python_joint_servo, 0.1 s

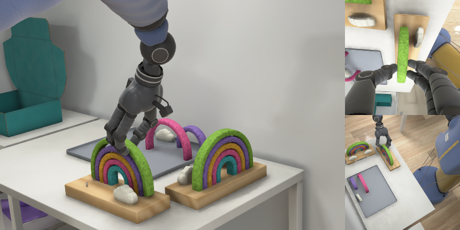R joints 119 42 -121 117 -49 31 -35, 640 -103 957, -20 40 -89, -91 -42 1, 21, tips 0 -23 177, 15 20 178, -15 21 178. Torso joints 610. Camera 280 -1357 1389, 34 90 -27, 93 -37 -6
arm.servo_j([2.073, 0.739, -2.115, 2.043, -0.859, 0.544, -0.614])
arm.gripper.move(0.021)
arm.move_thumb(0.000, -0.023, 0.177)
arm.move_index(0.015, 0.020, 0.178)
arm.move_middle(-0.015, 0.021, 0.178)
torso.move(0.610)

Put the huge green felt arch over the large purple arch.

arm.servo_j([2.064, 0.737, -2.116, 2.042, -0.857, 0.536, -0.617])
arm.gripper.move(0.006)
arm.move_thumb(0.000, -0.014, 0.174)
arm.move_index(0.015, 0.013, 0.176)
arm.move_middle(-0.015, 0.014, 0.176)
